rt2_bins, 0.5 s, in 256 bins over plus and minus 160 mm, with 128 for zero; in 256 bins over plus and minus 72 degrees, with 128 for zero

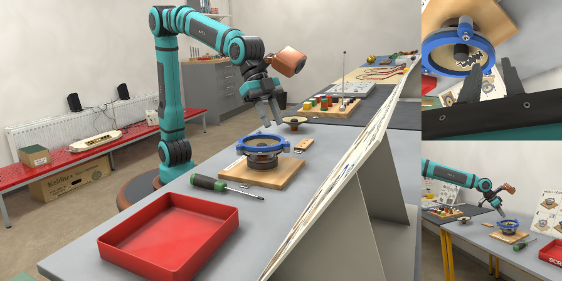R 772 -43 127, 52 -7 -85, 14 99 0, 30. Camera 1368 -647 346, -80 53 -30, 57 82 -8

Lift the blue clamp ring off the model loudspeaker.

0 136 127 115 128 128 128 186
